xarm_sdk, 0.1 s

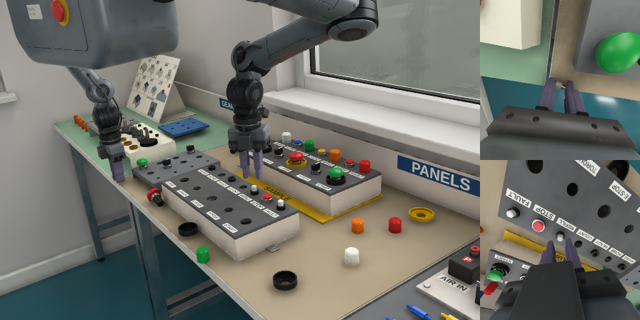R 322 -50 123, 0 0 -100, -43 90 0, 22. L 257 494 11, 0 1 -100, -26 -97 0, 22. Base. Camera -474 -803 601, 66 66 -37, 67 -73 -10
right.set_servo_cartesian([321.6, -49.7, 122.7, 179.9, 0.0, -154.6])
right.set_gripper_position(203)
left.set_servo_cartesian([257.2, 493.6, 10.8, -179.7, 0.3, -14.9])
left.set_gripper_position(197)
base.move(0.0, 0.0, 0.0)

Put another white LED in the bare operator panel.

right.set_servo_cartesian([321.5, -49.9, 122.6, 179.9, 0.0, -154.6])
left.set_servo_cartesian([257.2, 493.6, 21.8, -179.7, 0.3, -14.8])
left.set_gripper_position(0)
